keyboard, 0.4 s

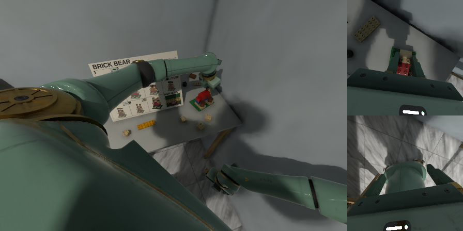R 205 679 63, 0 100 0, 77 0 -64, 110. L 214 468 521, 31 93 21, 56 0 -83, 30. Base. Head 40 54. Camera 1314, 0 81 58, 100 0 0

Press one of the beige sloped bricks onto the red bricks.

L> d1 r2 z13
